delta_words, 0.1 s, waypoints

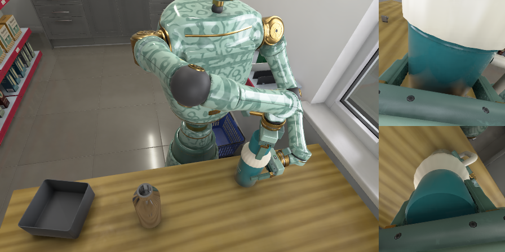R 282 601 466, 0 100 0, 26 0 96, 74. L 273 728 464, -96 18 -19, -19 0 98, 93. Base. Camera 817, 4 73 68, 100 -5 0

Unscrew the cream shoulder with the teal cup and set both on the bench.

R left 1 up 3 near 1 ccw 1 close 10 L up 1 cw 1 close 10 B500500500
